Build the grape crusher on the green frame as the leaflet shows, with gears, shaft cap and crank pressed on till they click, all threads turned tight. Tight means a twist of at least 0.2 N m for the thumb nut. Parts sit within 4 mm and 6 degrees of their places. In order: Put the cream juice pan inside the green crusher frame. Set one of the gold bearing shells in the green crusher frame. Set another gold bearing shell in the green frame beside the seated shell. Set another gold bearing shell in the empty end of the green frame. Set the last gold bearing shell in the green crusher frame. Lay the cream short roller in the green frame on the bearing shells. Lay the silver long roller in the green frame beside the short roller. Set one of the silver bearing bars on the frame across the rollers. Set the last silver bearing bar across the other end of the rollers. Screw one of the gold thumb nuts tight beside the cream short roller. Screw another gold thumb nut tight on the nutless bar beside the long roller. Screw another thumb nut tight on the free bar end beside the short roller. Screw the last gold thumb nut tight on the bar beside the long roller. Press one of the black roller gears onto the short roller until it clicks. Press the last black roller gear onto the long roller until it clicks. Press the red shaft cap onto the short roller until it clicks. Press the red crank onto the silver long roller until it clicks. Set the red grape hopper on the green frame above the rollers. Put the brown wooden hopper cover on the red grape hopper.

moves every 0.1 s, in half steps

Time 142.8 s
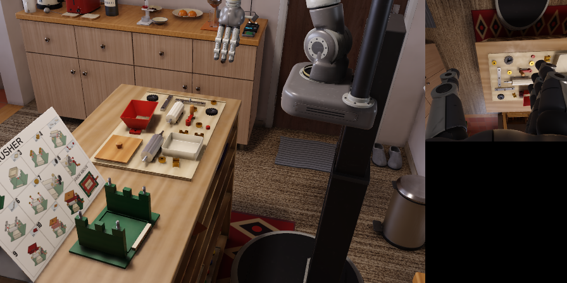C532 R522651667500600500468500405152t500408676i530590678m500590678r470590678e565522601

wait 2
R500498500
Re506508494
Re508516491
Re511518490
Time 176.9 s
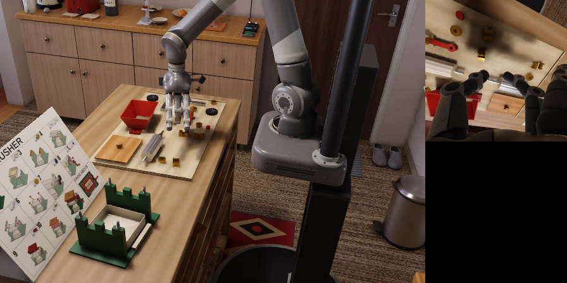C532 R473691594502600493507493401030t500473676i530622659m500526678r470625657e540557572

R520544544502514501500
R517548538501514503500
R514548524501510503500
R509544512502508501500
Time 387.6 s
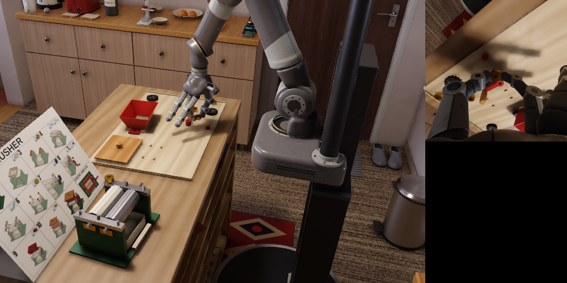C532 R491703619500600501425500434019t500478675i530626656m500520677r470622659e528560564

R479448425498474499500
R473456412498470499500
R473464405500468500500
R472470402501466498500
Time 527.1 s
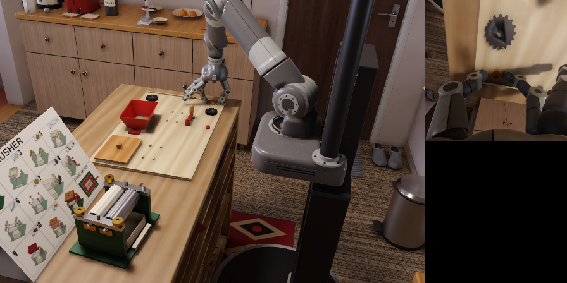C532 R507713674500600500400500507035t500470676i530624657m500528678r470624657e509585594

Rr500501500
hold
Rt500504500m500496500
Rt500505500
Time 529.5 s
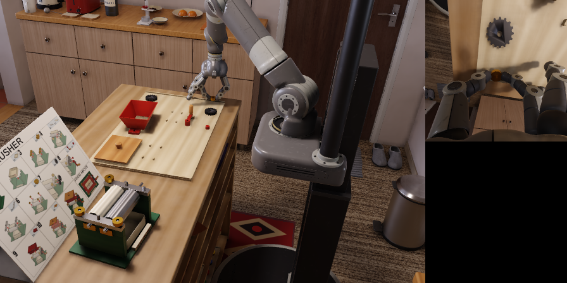C532 R507709674500600500400500507019t500478675i530607670m500520677r470608669e510583593

Ri500511493r500511493
Ri500511492r500511492
Ri500510492r500510493
Ri500510492r500508493
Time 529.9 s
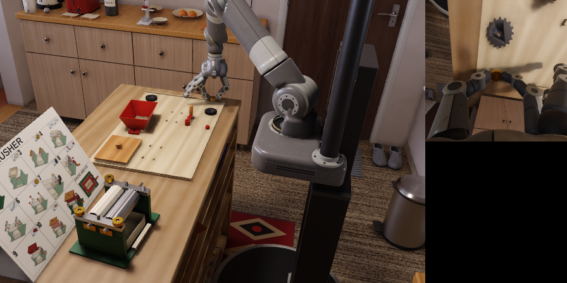C532 R507709674500600500400500507019t500478675i530620661m500520677r470621660e510583593

Ri500507494r500506495
hold
hold
R497474489500494500500
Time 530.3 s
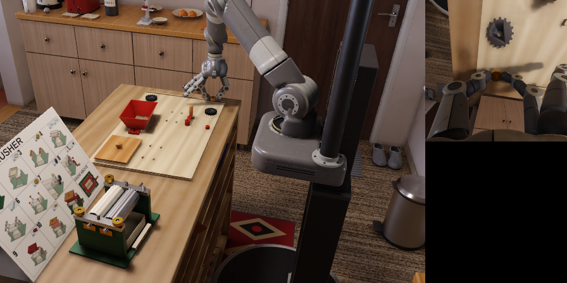C532 R507708673500600500400500506019t500478675i530621660m500520677r470626656e510583593

R492450474500486500500
R485442447500478500500e516454445
R477448421498470499500e520446431
R473456405499464497500e530444425
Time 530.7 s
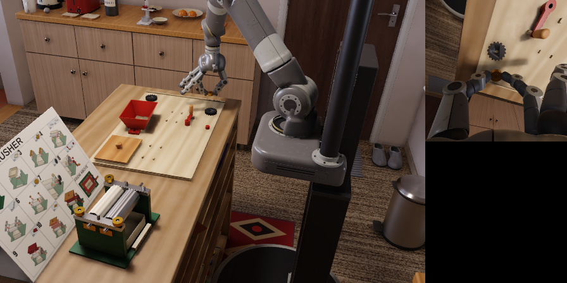C532 R503696660500600500401500487019t500478675i530621660m500520677r470626656e515573581

R473464400501462498500e537448426
R473470400498460499500
R471474399498458499500
R471478399498456499500
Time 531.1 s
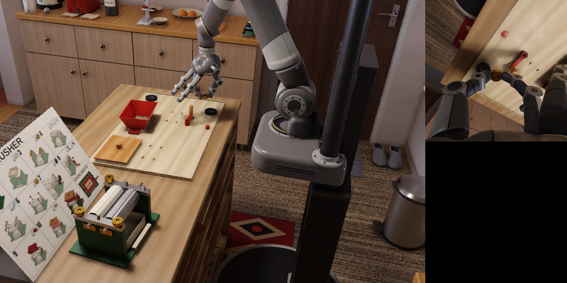C532 R498690640500600501408500460019t500478675i530621660m500520677r470626656e525561566

R471478397498454499500
R471480397498452499500
R470482398498450499500
R470484398498450499500
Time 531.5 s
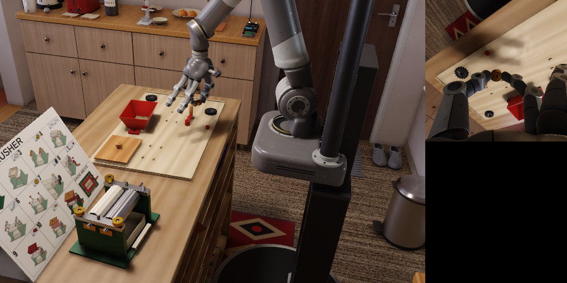C532 R492686617500600501429501430019t500478675i530621660m500520677r470626656e539554557

R471486397498450499500
R471486397498448499500
R471486399498448499500
R471486399497448501500
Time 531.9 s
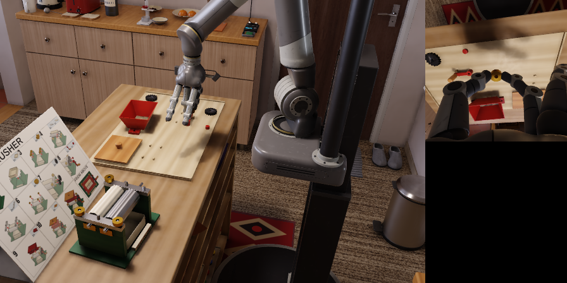C532 R485682591500600501467501406019t500478675i530621660m500520677r470626656e550551552

R471488397497448501500
R471490397498446499500
R471490397498446499500
R471490397497448501500
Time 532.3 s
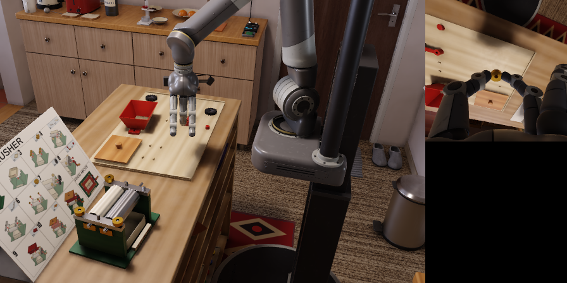C532 R479680568501600501509500400019t500478675i530621660m500520677r470626656e554550550

R472490398499448502500
R470492398500448500500
R470494398498448499500
R471494397497450501500
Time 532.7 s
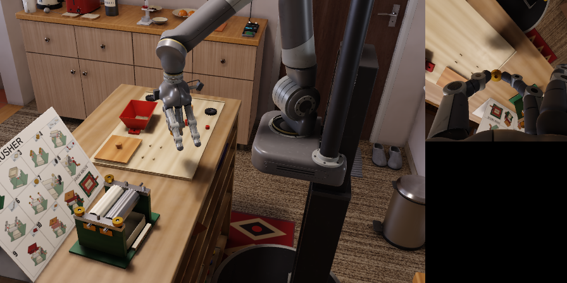C532 R473679548501600501543501410019t500478675i530621660m500520677r470626656e553551546

R471492397497452501500
R472494398498452499500e474508469
R470498398498454499500e472508465
R471498397499456502500
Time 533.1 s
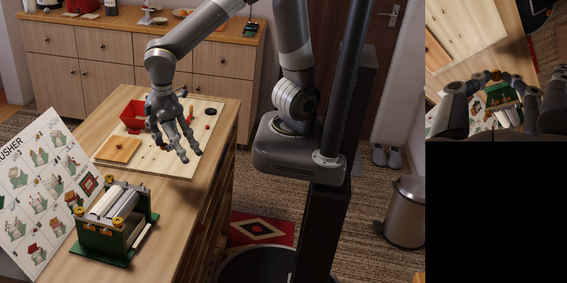C532 R467677524501600501573500432019t500478675i530621660m500520677r470626656e547552539

R471498399499458502500
R471500399497460501500
R470502398497462501500
R471504399500466500500
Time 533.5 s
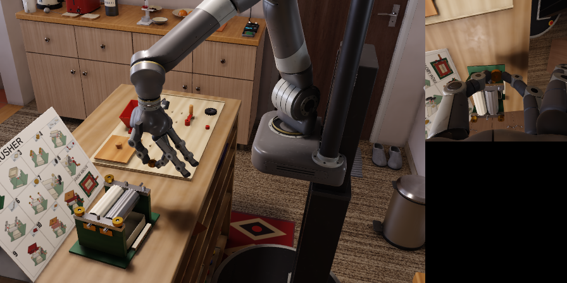C532 R460678498500600501592500461019t500478675i530621660m500520677r470626656e539556532

R475508404500470500500
R480514423497476501500
R485516451497484501500
R492510479499492502500
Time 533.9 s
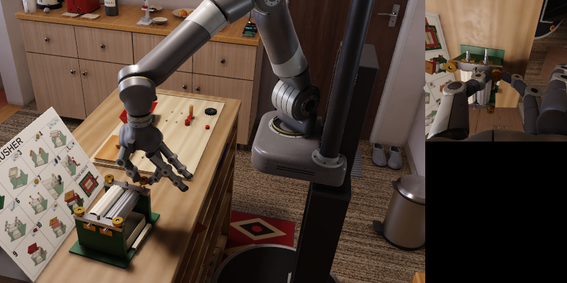C532 R456681483501600501597499477019t500478675i530621660m500520677r470626656e531560524

hold
R502500501
hold
hold
hold
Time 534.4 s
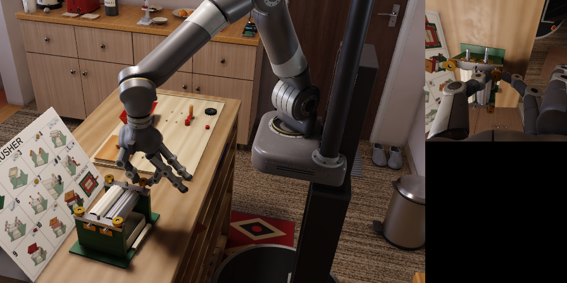C532 R456681483500600500597500477019t500478675i530621660m500520677r470626656e530561524

R502500501499488502500
R502502501497476501500e501500498
R501504503498472499500
R500506500500474500500
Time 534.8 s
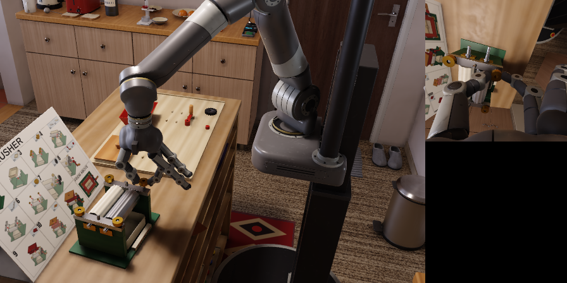C532 R457681484500600499599500489019t500478675i530621660m500520677r470626656e531560524

R500514500500484500500
R502518501500496500500
R500512500
hold
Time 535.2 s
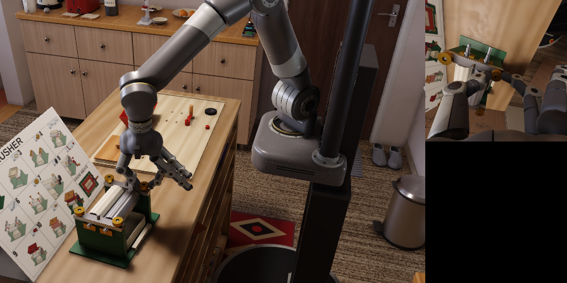C532 R457684484500600500600500499019t500478675i530621660m500520677r470626656e529561524

R500500500
R500500500
R500500500500504500500
R500500500500528500500
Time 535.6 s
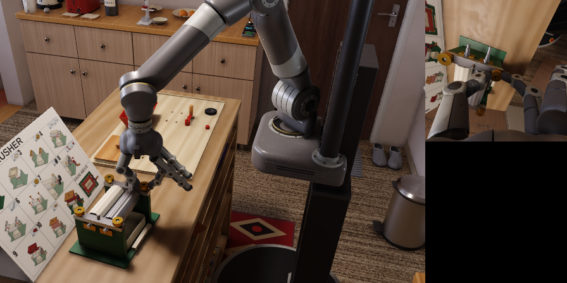C532 R457684484500600500600500497019t500478675i530621660m500520677r470626656e529561524

R500500500500558500500
R500500500500580500500
R501500498500594500500
R501500498500600500500
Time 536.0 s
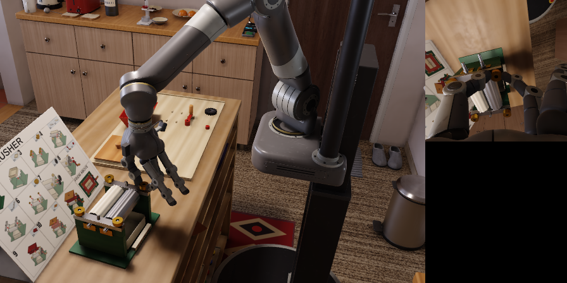C532 R457684483500600499576499435019t500478675i530621660m500520677r470626656e531561521

R501500498502600501500e513502475
R500500500500602500500
R498500499500604500500
R498500499500606500500
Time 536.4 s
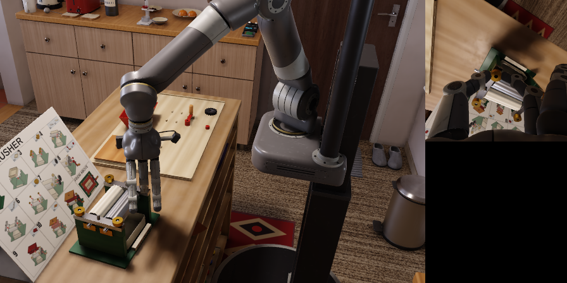C532 R457684483500600499506499400019t500478675i530621660m500520677r470626656e533562517

R498500499500606500500e513506470
R498500499500606500500
R498502499500606500500
R498502499500604500500
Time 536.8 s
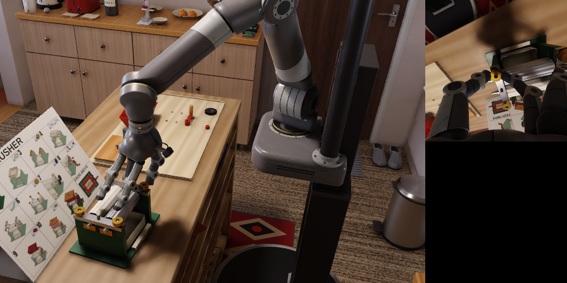C532 R457684483500600499431499428019t500478676i530621660m500520677r470626656e536563511

R498500499501604498500
R498502499501606498500e513512466
R497502501500608500500
R499500502500610500500
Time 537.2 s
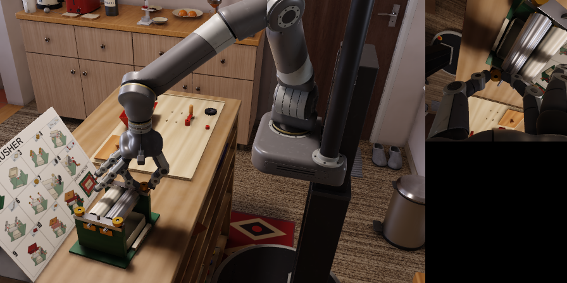C532 R457684483500600500400500502019t500478676i530621660m500520677r470626656e539565505

R499502502500612500500e517516459
R497502501500612500500
R499502502500610500500
R499502502500610500500e519528453
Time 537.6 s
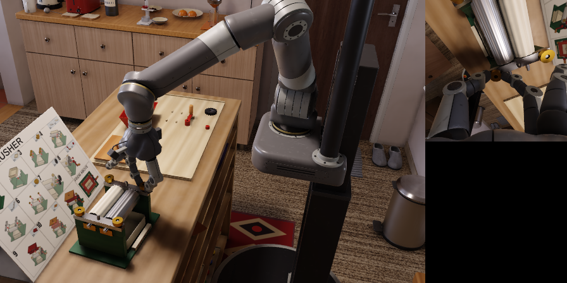C532 R457684483500600500429500570019t500478676i530621660m500520677r470626656e543569496

R499502502500610500500
R499502502501610498500
R499502502501612498500
R499502502500610500500e519546441
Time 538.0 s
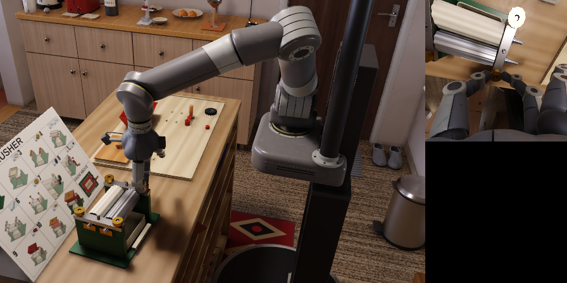C532 R457684483500600500518500598019t500478676i530621660m500520677r470626656e547576485

R501502503500610500500
R499502502500612500500
R499502502500610500500
R502502501500604500500
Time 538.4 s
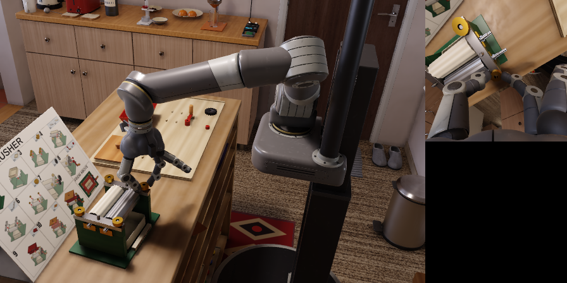C532 R457684483500600500580500560019t500478676i530621660m500520677r470626656e551588473

R500502500500588500500
R499502502500564500500
R499502502498532499500
hold
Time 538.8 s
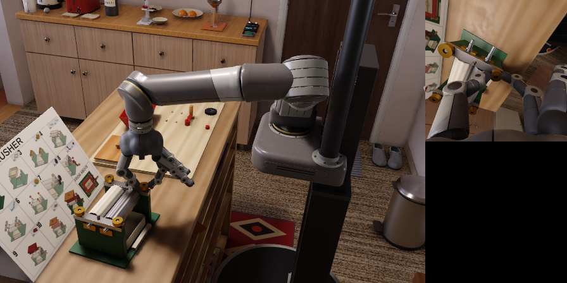C532 R457685483500600499599500514019t500478676i530621660m500520677r470626656e552596467

hold
Rt500512496i500503498m500481493
Rt500503499i500501499m500495499
Rt500499500i500499500m500501500
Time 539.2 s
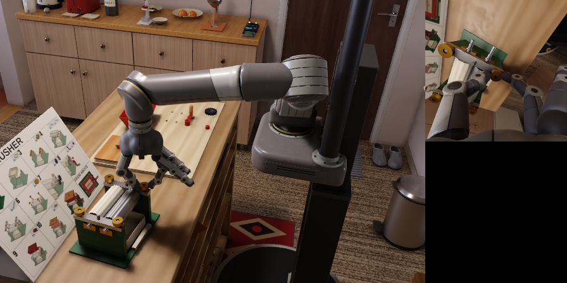C532 R457684483500600499599500514021t500477676i530622660m500521678r470626656e552596467

Rt500497500i500499501m500502500
Rt500496500i500497503m500503500
Rt500495500i500498502m500504500
Rt500494500i500502498m500506500
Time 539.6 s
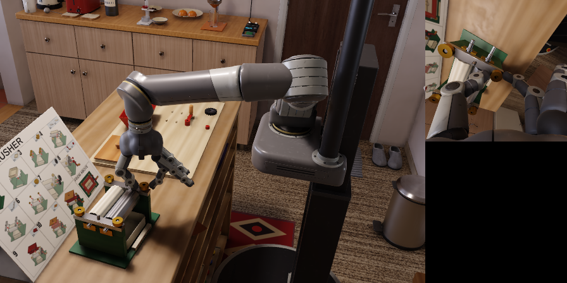C532 R457685483500600499599500514028t500473676i530619662m500525678r470626656e552596467

Rt500493500i500504496r500499501
Rt500494500
Rt500495500i500505496
hold
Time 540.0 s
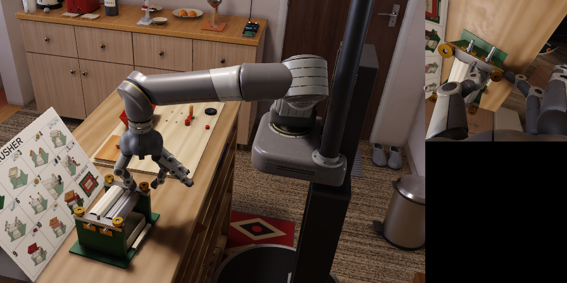C532 R457685483500600499599500514038t500468675i530620661m500529678r470625657e552596467

R500500500t500497501
R500498500500492500500t500498501i500504496
R500496500500466500500t500499501
R500496500500438500500t500501500i500503497
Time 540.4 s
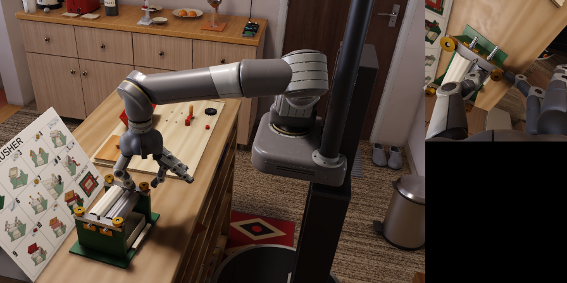C532 R457684483500600499595500532040t500466676i530622660m500529678r470625657e552594468

R499496502500414500500t500503500i500504496
R500496500500398500500
R500496500500392500500
R500498500502390501500e489452549
